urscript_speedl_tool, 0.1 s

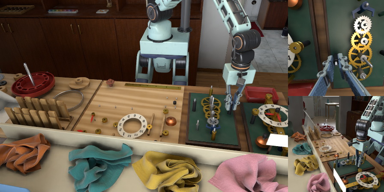R 321 609 700, 0 100 0, -100 0 0, 13. Base. Camera 681, -4 61 79, 100 6 0

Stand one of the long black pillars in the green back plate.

speedl(in_tool([0.000, 0.000, 0.000, 0.00, 0.00, 0.00]), a=5)
rq_move(240)
set_base([0.000, 0.000, 0.00])
